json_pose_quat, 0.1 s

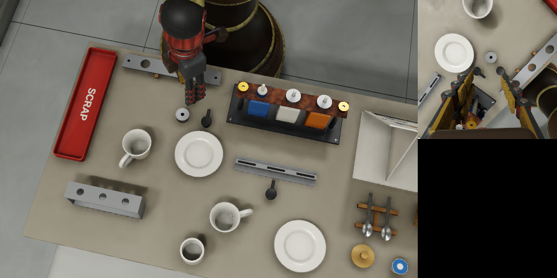R 569 257 186, 1 0 -100, -44 -90 -1, 48. Camera 965 581 1221, -29 -19 -94, -57 82 0
{"arm": {"position": [0.569, 0.257, 0.186], "rotation": [0.003, -0.974, 0.226, -0.003], "gripper": 0.048}}

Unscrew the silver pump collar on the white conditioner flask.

{"arm": {"position": [0.543, 0.297, 0.206], "rotation": [0.000, -0.917, 0.399, 0.003]}}
